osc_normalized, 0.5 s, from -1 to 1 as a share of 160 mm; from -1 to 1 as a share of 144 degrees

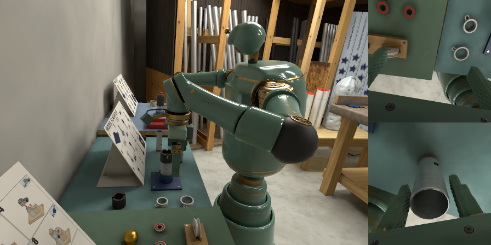R 357 -93 90, 0 -1 -100, 68 -73 1, 53. L 402 354 257, -1 0 -100, 0 -100 0, 110. Base. Camera 433 919 575, -8 -94 -33, -100 6 7

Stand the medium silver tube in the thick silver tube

[0.006, 0.007, 0.097, 0.000, 0.001, -0.005, 0.44, 0.000, 0.000, 0.000, 0.000, 0.000, 0.000, -1.00, 0.000, 0.000, 0.000]
